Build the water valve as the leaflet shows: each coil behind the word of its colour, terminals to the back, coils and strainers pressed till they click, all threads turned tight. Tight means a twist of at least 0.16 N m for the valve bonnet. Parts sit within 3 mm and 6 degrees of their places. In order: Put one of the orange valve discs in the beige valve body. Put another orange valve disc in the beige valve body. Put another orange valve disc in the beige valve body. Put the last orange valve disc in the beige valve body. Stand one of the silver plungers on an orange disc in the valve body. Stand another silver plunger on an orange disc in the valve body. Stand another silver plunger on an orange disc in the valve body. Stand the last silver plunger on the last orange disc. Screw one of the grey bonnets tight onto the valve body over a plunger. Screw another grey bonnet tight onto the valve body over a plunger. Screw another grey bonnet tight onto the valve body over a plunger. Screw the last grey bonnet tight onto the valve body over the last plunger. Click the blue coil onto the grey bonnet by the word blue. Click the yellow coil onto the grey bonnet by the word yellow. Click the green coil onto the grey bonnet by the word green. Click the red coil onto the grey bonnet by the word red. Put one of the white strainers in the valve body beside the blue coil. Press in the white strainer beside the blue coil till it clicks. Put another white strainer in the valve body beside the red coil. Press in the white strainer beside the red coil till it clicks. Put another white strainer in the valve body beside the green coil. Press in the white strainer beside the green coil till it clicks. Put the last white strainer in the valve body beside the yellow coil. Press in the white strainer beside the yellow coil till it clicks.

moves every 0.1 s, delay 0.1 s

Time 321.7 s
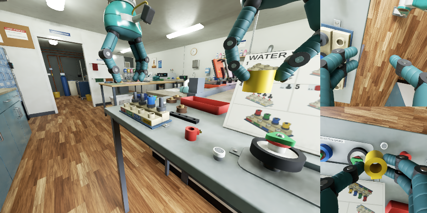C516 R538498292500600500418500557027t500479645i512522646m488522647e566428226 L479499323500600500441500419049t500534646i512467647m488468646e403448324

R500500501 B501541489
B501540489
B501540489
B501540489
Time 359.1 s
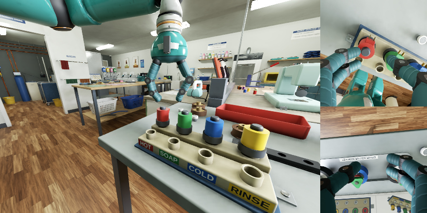C516 R610510215500600500422500562040t500471646i512528647m488528646e594439144 L507512323500600500597500476040t500529646i512472647m488472647e431458335

L554498495500526500500
L556506495500526500500
L550519495500526499500
L540530496501527499500
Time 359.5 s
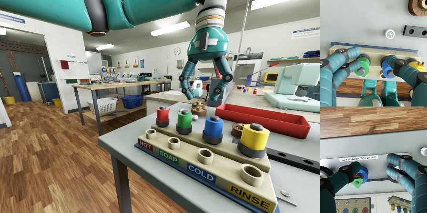C516 R610510215500600500422500562040t500471646i512528647m488528646e594439144 L530512320499600499581500441040t500529646i512472647m488472647e454461336

L525535498501527499500
L512533499500525499500
L504525500500522499500
L500516500500517499500
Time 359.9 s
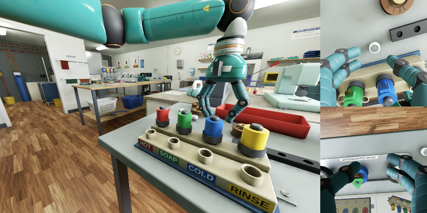C516 R610510215500600500422500562040t500471646i512528647m488528646e594439144 L539524319499600500556500417040t500529646i512472647m488472647e466469334

L500508500500509499500
L500503500500503500500
hold
hold
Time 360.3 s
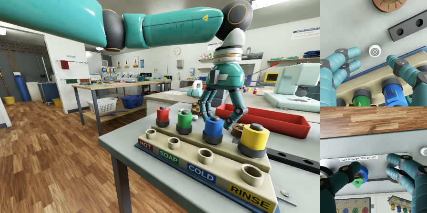C516 R610510215500600500422500562040t500471646i512528647m488528646e594439144 L540529319500600500541500409040t500529646i512472647m488472647e466471334

L499505498
L499511496
L499516496
L500517497
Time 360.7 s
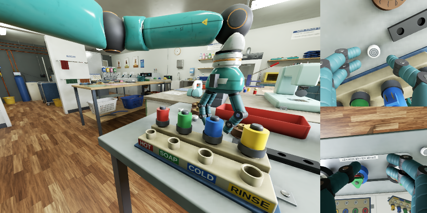C516 R610510215500600500422500562040t500471646i512528647m488528646e594439144 L539532318500600500542500409040t500529646i512472647m488472647e466472334

L500515498
L500513499t500496500i500504500m500504500
L499509500t500493499i500506499m500505499
L499506500t500497500i500503500m500503500
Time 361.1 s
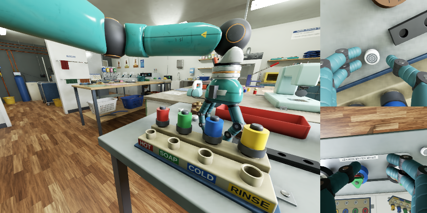C516 R610510215500600500422500562040t500471646i512528647m488528646e594439144 L539538317500600500542500409036t500527645i512474647m488474647e466476334

L500503501t500492498i500507498m500506499
Lt500501500i500500501m500500501
L500500500i500499500
hold
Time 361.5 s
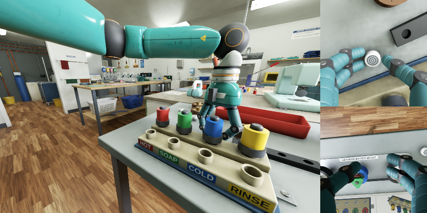C516 R610510215500600500422500562040t500471646i512528647m488528646e594439144 L539539318500600500542500409028t500523645i512478646m488478646e466476334

Lt500497501i500504500m500504500
Lm500506500
Lt500496500
Lt500495500i500505500m500506500
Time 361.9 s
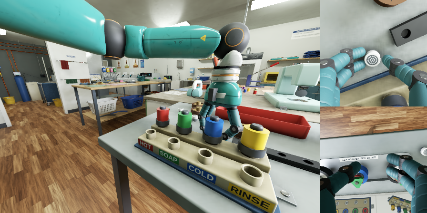C516 R610510215500600500422500562040t500471646i512528647m488528646e594439144 L539539317500600500542500409024t500522646i512480647m488481647e466476334

Lt500495500i500505500m500506500
Lt500495500i500505500m500506500
Lt500499499i500501499m500502499
Lt500495498i500503498m500503498
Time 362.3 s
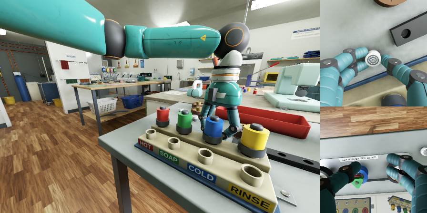C516 R610510215500600500422500562040t500471646i512528647m488528646e594439144 L539539318500600500542500409017t500519646i512483647m488485648e466476334

Lt500492497i500505498m500505498
Li500506498m500506498
L500499500t500492497
L500495500
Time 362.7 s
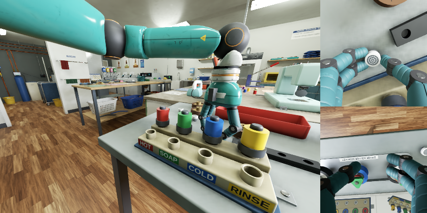C516 R610510215500600500422500562040t500471646i512528647m488528646e594439144 L539539318500600500542500409016t500518645i512483646m488485647e466476334

L500489500
L500480500500498500500
L500471500500496500500
L500460499500495500500
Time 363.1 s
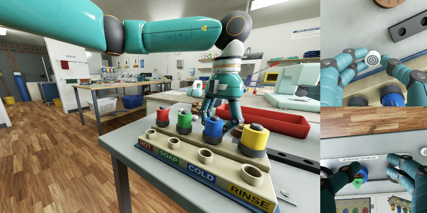C516 R610510215500600500422500562040t500471646i512528647m488528646e594439144 L539533318500600500544500410016t500517645i512483646m488485647e466474334

L499452497500494500500e500473498
L493449490500493500500e497470498
L486451480500492500500
L477468467499492501500
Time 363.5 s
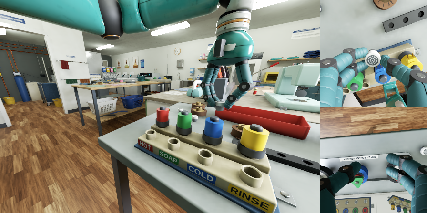C516 R610511215500600500422500562040t500471646i512528647m488528646e593439144 L537512315501600500552500415016t500517645i512483646m488485647e465463334

L471483458500493501500
L470504457500493501500
L473518461499493500500
L481527474499492501500
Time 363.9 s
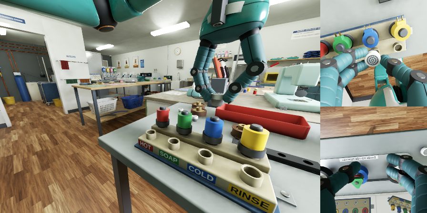C516 R610511215500600500422500562040t500471646i512528647m488528646e594439144 L525508297500600501561500421016t500517645i512483646m488485647e461458334

L490529486499492501500
L496524494499494500500
L499516498500496500500
L500508499
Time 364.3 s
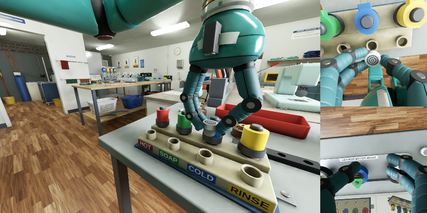C516 R610511215500600500422500562040t500471646i512528647m488528646e594439144 L521518292500600500568500427016t500517645i512483646m488485647e459463335

L500502499500499500500
hold
hold
L500506502
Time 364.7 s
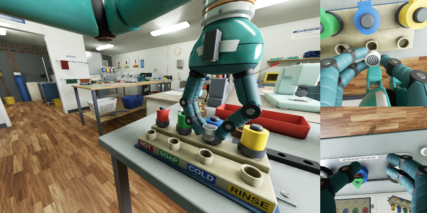C516 R610511215500600500422500562040t500471646i512528647m488528646e594439144 L521520292500600500570500429016t500517645i512483646m488485647e460464335

L499513503
L499515502
L499513501
L500510500
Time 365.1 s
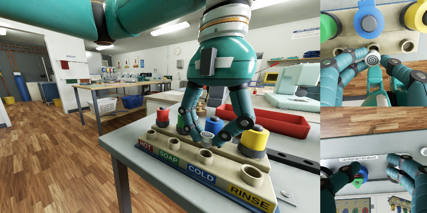C516 R610511215500600500422500562040t500471646i512528647m488528646e594439144 L520525292500600500570500429016t500517645i512483646m488485647e459467336

L500508500
L500506500
L500505500e500499500
L500505500
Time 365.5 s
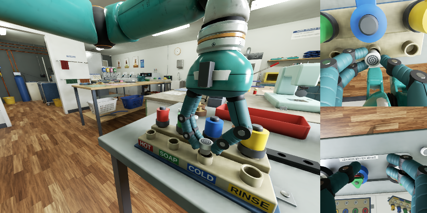C516 R610511215500600500422500562040t500471646i512528647m488528646e594439144 L520528292500600500570500429016t500517645i512483646m488485647e459469336

L501505500
L500506500
L500505500
hold
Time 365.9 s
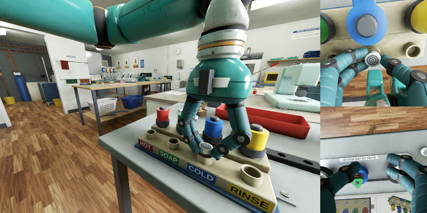C516 R610511215500600500422500562040t500471646i512528647m488528646e594439144 L521531292500600500570500429016t500518645i512483646m488485647e459469336

L500501501
hold
hold
Lt500495498i500504499m500505498
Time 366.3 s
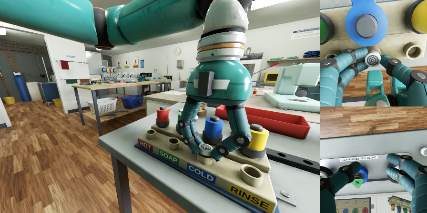C516 R610511215500600500422500562040t500471646i512528647m488528646e594439144 L521531292500600500570500429016t500518645i512483646m488485647e459469336

Lt500498500i500502500m500502500
Lt500501500i500499500m500499500
Lt500502500i500497500m500497500
L500500500t500503500i500496500m500496500
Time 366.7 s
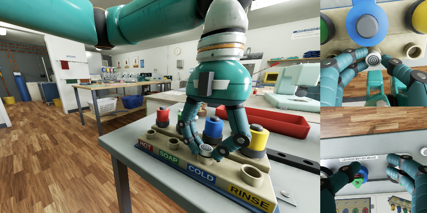C516 R610511215500600500422500562040t500471646i512528647m488528646e594439144 L521531292500600500570500429018t500520646i512483647m488485647e459470336

hold
Li500499500
Li500499500m500497500
L500499500
L501494499
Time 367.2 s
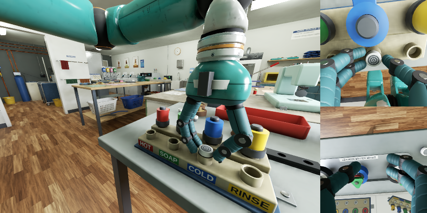C516 R610511215500600500422500562040t500471646i512528647m488528646e594439144 L520531292500600500570500429024t500522646i512480647m488481647e459469336

L501489499
L501489499
L501492499
L501496500
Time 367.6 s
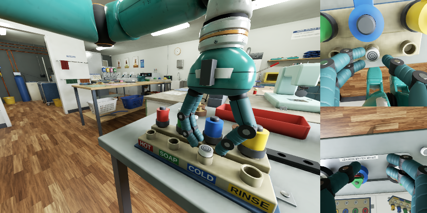C516 R610511215500600500422500562040t500471646i512528647m488528646e594439144 L521527292500600500570500429026t500522646i512479647m488479647e460468336

hold
hold
Lt500495500i500504500m500505500
Lt500494500i500505500m500506500
Lt500494500i500505500m500506500
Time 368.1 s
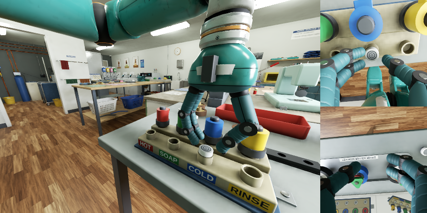C516 R610511215500600500422500562040t500471646i512528647m488528646e594439144 L521526292500600500570500429024t500521646i512480647m488480647e460467336

Lt500494500i500505500m500506500
Lt500494500i500505500m500506500
Lt500494500i500505500m500506500
Lt500494500i500505500m500506500
